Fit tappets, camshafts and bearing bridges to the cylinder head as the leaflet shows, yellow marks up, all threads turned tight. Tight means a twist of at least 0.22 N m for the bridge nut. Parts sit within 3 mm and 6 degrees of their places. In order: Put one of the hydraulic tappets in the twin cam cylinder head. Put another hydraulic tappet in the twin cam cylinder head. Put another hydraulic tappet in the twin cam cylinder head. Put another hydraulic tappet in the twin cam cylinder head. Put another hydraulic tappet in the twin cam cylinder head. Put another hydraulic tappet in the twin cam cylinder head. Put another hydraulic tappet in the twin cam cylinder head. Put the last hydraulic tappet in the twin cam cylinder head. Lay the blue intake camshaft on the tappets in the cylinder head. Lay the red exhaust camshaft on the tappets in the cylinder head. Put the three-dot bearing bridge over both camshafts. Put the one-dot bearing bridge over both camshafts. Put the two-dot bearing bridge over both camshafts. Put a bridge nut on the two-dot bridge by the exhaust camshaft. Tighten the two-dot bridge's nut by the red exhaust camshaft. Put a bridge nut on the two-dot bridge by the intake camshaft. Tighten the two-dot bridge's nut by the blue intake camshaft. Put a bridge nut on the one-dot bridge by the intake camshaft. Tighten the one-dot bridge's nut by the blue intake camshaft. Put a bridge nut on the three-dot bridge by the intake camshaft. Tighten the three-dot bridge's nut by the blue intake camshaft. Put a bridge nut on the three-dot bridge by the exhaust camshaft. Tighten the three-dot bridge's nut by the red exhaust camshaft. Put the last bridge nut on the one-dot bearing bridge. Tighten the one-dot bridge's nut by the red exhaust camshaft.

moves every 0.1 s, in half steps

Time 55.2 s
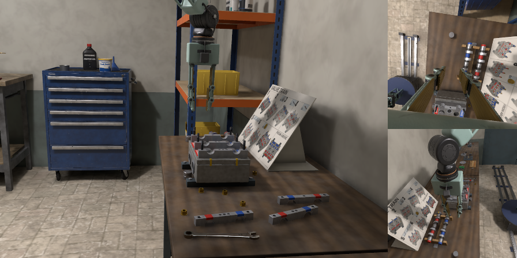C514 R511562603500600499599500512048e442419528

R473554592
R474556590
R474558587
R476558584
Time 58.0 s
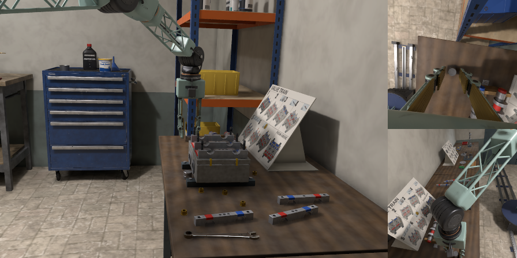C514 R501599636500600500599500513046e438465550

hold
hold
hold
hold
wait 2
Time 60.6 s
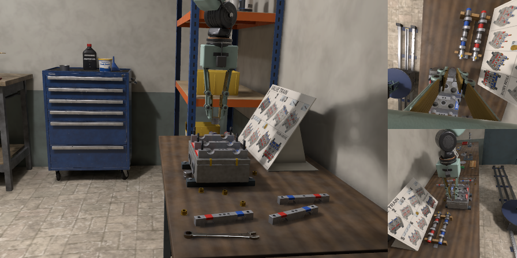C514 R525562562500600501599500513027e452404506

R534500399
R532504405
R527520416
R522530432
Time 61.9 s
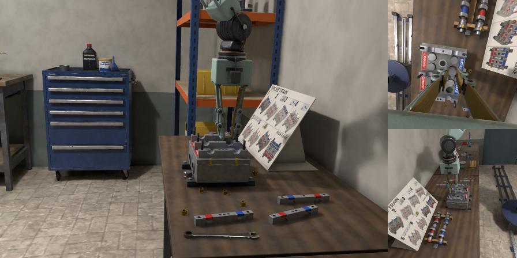C514 R534573537500600500599500513027e462406493

R500502500
hold
hold
R500504500
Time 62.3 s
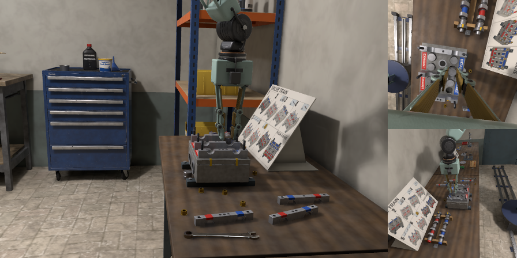C514 R534573537500600500599500513027e462406493

R500508500
R500516500
R500520500
R500520500
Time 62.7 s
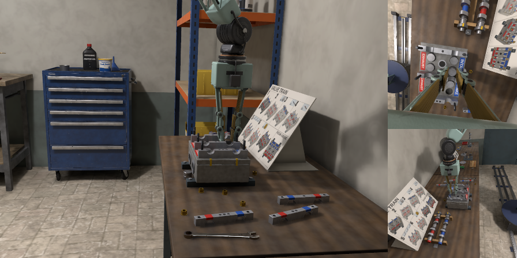C514 R534576537500600500599500513027e463408493

R500518500
R500512500
R500508500
hold
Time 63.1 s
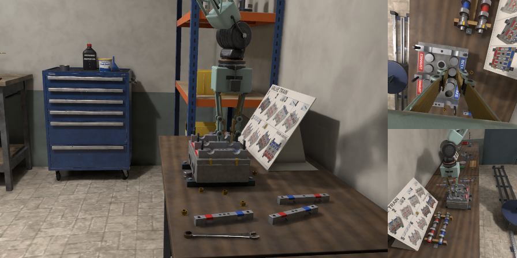C514 R534579537500600500599500513027e464410494

hold
R500500500
hold
R500500500500500500510
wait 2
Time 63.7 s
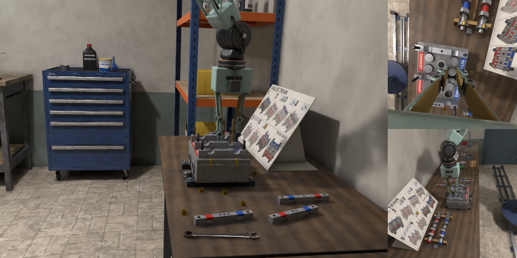C514 R534579537500600500599500513031e464410494

hold
hold
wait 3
R500492500
R500480500
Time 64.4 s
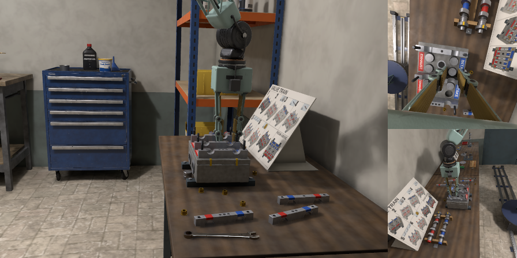C514 R534578537500600500599500513037e464409494

R500452500500496500500
R503430500500490500500
R508420499500476500500
R517426497499460502512
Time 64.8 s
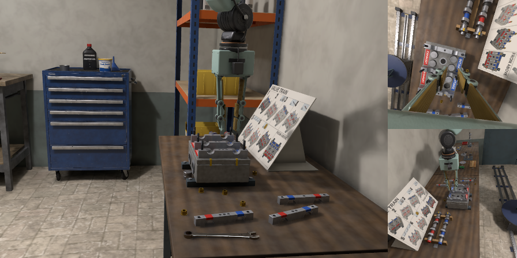C514 R535564537501600500597499525037e460401491

R522450496499444502500
R525472496499432502500
R527492497499426502500
R530500497500424500500
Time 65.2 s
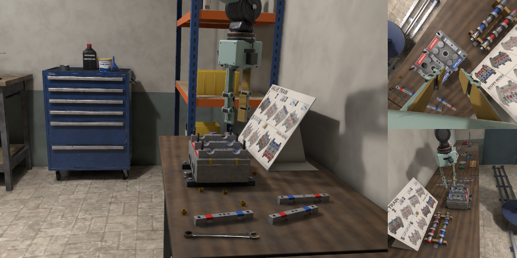C514 R540558536500600500573500568049e460400489

R531500495500424500500
R529502494500426500500
R528508496501428498500
R527520497501428498500
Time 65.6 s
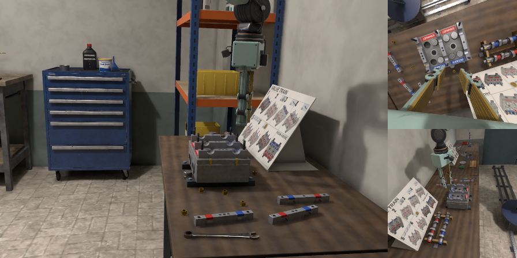C514 R547559535500600500526500596049e464404488

R524542498501436498500
R521570498501446498500
R514590498501462498500
R510592497500476497500
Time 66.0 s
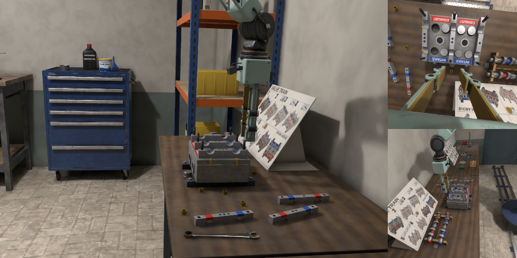C514 R550574535499600500491500600049e470414489

R506586499500488497500
R500576500
R500554500
R500536500
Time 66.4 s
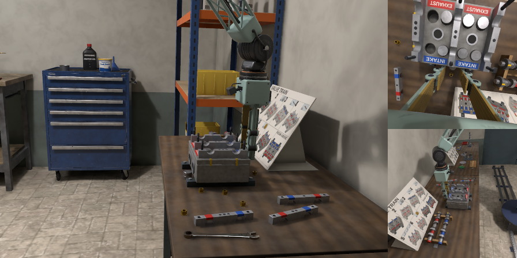C514 R551588535499600499487501599049e474425492

R500518500
R500510500
R500502500
hold
hold
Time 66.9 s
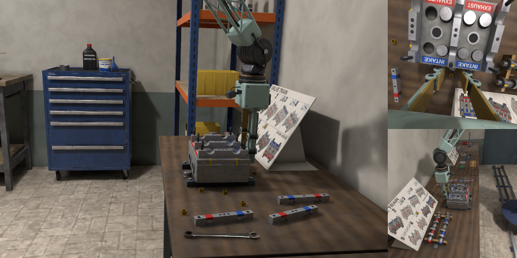C514 R551590535500600500488500599049e474426492

R500506500
R501516498
R501524498
R501526498
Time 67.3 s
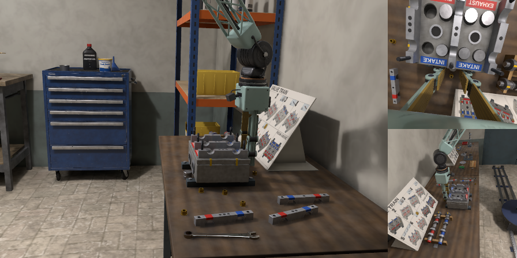C514 R551593534500600500488500599049e475428493

R500526500
R500526500
R500520500
R500512500
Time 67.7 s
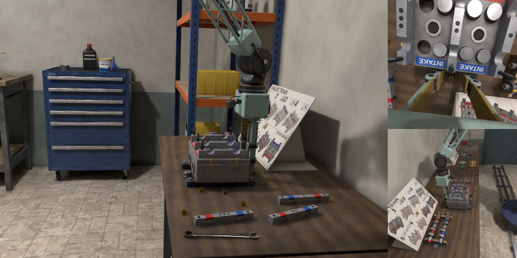C514 R551598534500600500488500599049e477432493

hold
hold
R500500500500500500469
hold
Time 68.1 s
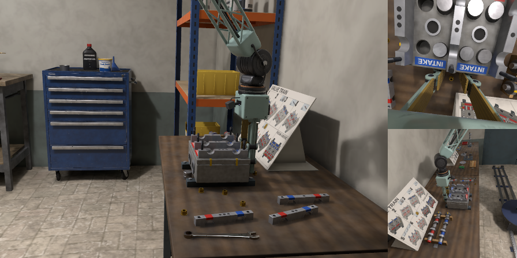C514 R551599534500600500488500599048e477432493

hold
hold
hold
hold
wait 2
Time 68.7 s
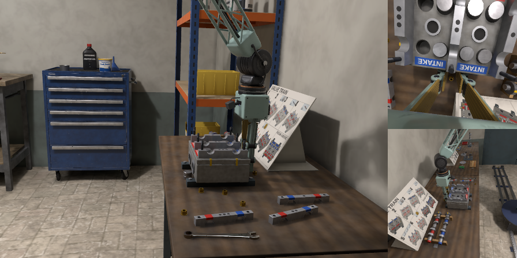C514 R551599534500600500488500599027e477432493

R500492500
R500478500
R500452500
R500428500
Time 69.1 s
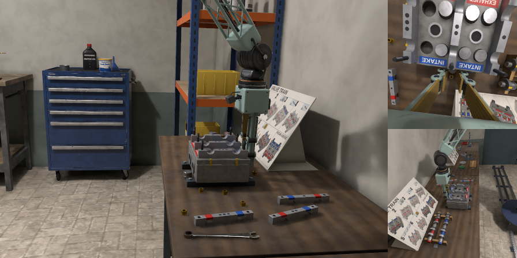C514 R551592534501600500488500599027e475429493

R498410499
R498400499499502502500
R498400499499510502500
R498402499500520503500
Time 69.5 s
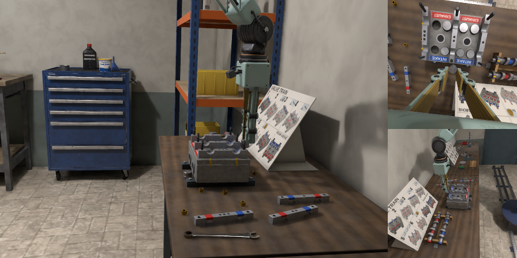C514 R551571534501600500493500600027e470415490

R496414495500536503500
R496430492499550502500
R494458491499564502500
R493480493499572502500
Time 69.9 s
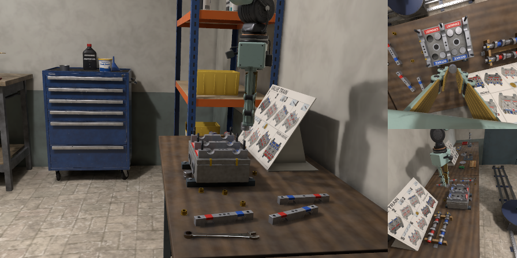C514 R549559533501600500532500595027e465405486

R491496491499574502500
R491498489499574502500
R491500489500574500500
R493500490500574500500
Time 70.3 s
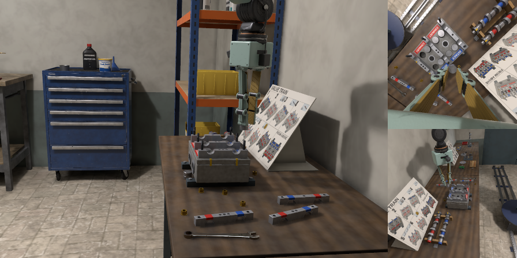C514 R548559530501600500577500564027e464403485

R491500491500574500500
R491500491499574502500
R491500491499574502500
R493500490500574500500
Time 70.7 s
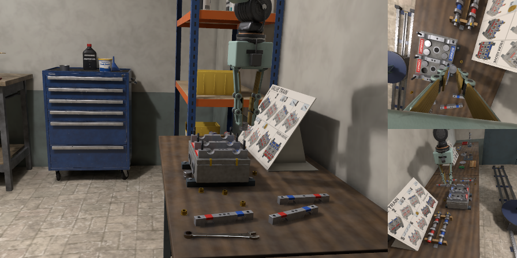C514 R546559529500600500599500514027e464402485

R493500490500574500500
R491498489500574500500
R491498491499574502500
R491498491500574500500
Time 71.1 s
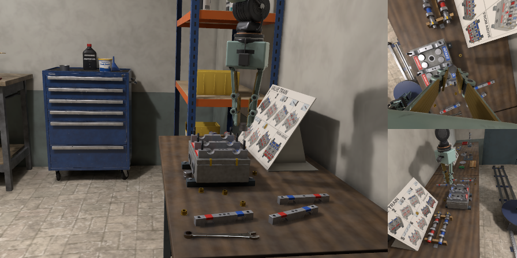C514 R544558526500600500592500460027e463400483

R491500491500574500500
R493500490500574500500
R493500490502576501500
R491500491500576503500
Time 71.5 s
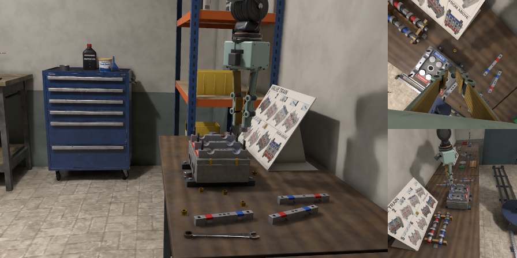C514 R543559524500600500556500417027e462398482

R490500490499574502500
R491500491499574502500
R491500489500574500500
R493498490500574500500
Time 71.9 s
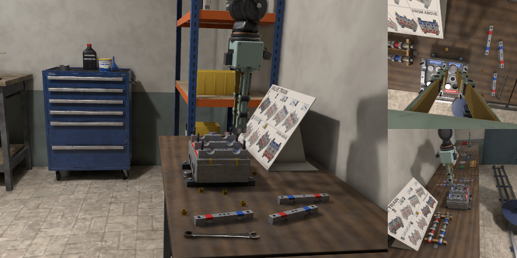C514 R541559522500600500505500400027e462397481

R491498491500574500500
R491498491500574500500
R491500489500574500500
R491500489500576500500
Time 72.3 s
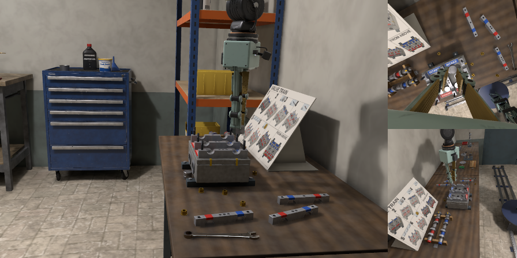C514 R539558520500600500451501413027e461395480

R493500490499576502500
R493502490499574502500
R493508490499572502500
R491514491500570500500
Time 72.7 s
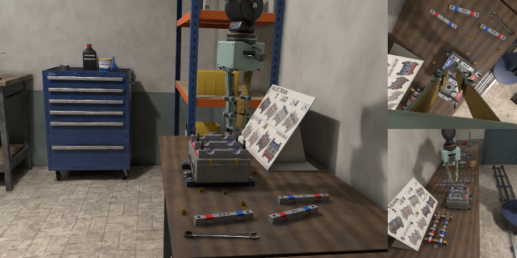C514 R537559518500600500416500445027e461394479

R493528493500564500500
R495542494500554500500
R496548495500538500500
R498544496500524500500
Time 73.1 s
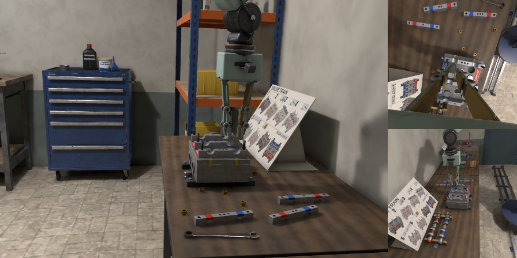C514 R536568517499600500401499484027e463398480

R497532498
R500524500500504497500
R500512500
hold
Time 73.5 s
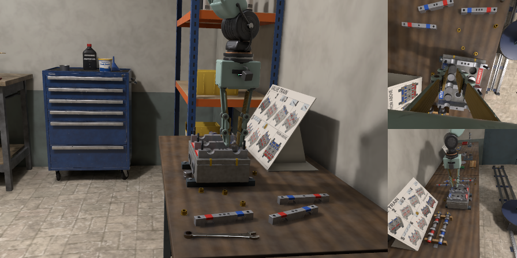C514 R536573517501600500401501488027e465401481

R500500500
hold
hold
R502504501
R500510503
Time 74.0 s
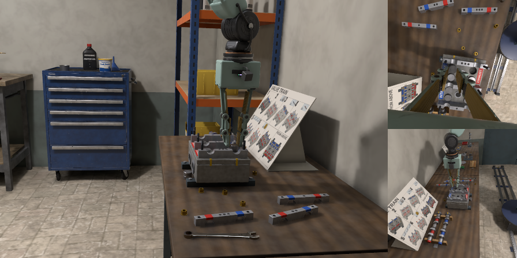C514 R536573517501600500401501487027e465401481

R500516503
R502520501
R500520500
R500520500
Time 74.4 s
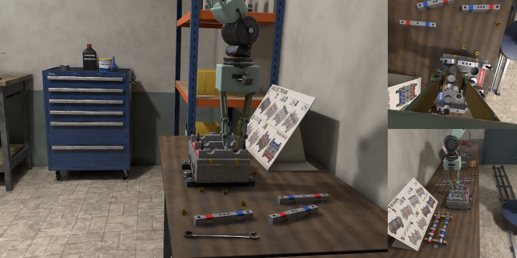C514 R536577517500600500401500487027e466403482

R500514497
R501508498
hold
R501502498500502500500
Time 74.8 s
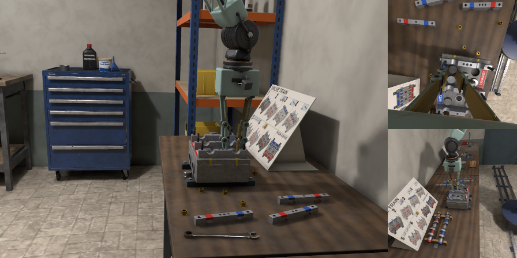C514 R536579517500600500401500487027e467405482

hold
R501498498500500500500
R500498500499500502510
hold
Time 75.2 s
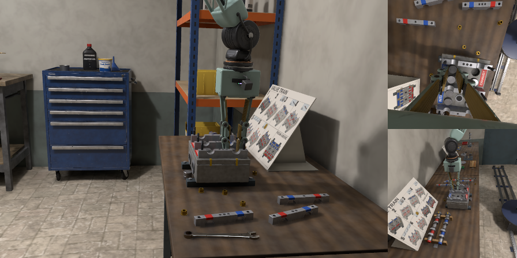C514 R536579517500600501401500488027e467405482

hold
R498500499
hold
hold
hold
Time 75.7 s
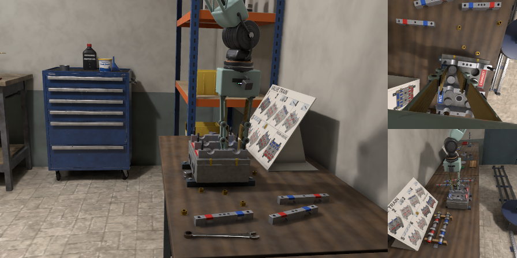C514 R536579517500600500401500488037e467405482

R500496500
R500488500
R497472500500496500500
R492458501500488500500
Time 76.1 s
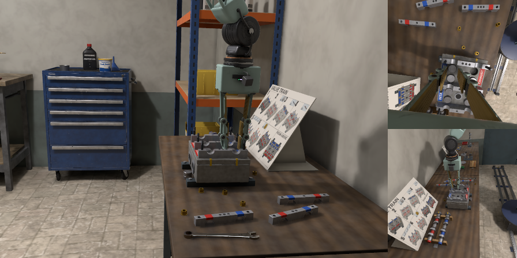C514 R536575517500600500401500486037e466403482

R479446502500476500500
R468444504500462500511
R455448507500446500500
R447458508500436500500
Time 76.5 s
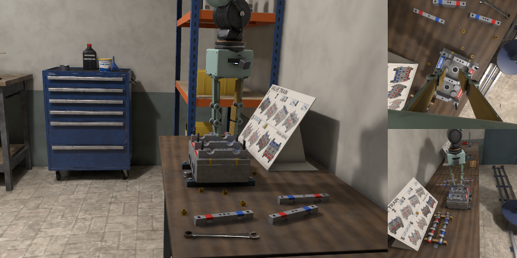C514 R528564518501600501411501455048e459393480

R443474508499430502500
R441486507499430502500
R441498507498430503500
R440500508498428503500
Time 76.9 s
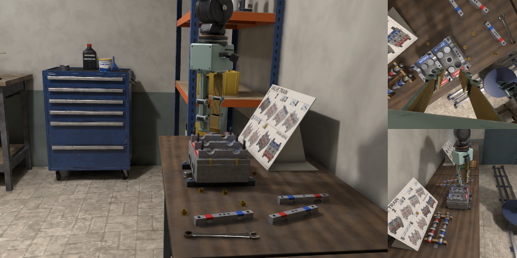C514 R515561519501600500445501416048e451385481

R441500509499428502500
R443500508499430502500
R444506506500436503500
R451520506500444503500
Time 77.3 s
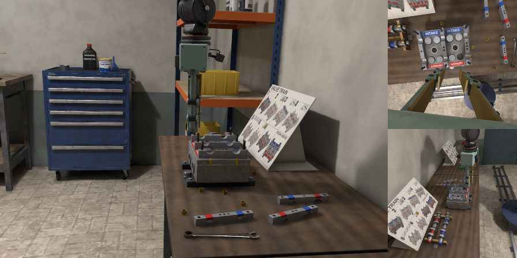C514 R503562521501600500492501400048e446381484

R465544504499458502500
R475566504499470502500
R486582502500482503500
R493584500500492503500
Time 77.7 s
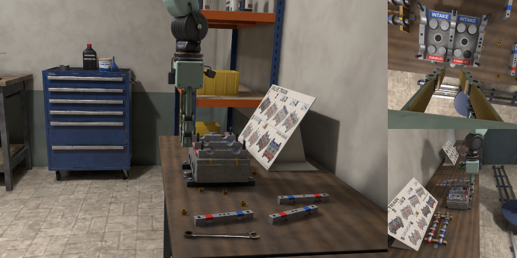C514 R499576522500600500512500401048e449388489

R498576499
R499566502
R498544499
R500528500
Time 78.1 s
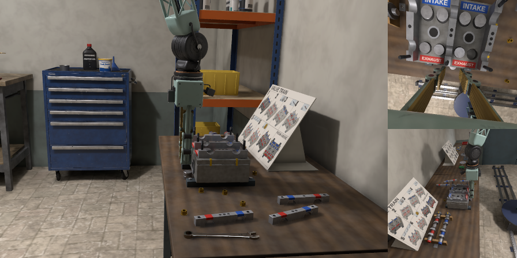C514 R499589522499600500512500401048e455398493

R500514500
R500508500
hold
hold
R500500500
